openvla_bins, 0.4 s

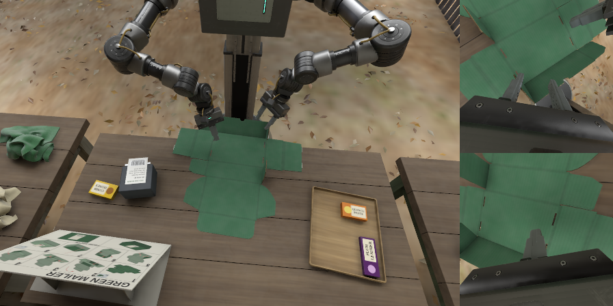R -59 -68 1013, 27 77 57, -93 36 -3, 0. L 139 -132 985, -39 62 68, -59 -74 33, 51. Base. Camera 1690, 1 -54 -84

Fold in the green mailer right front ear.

80 81 145 96 169 120 0 83 166 128 128 177 137 254 128 128 128
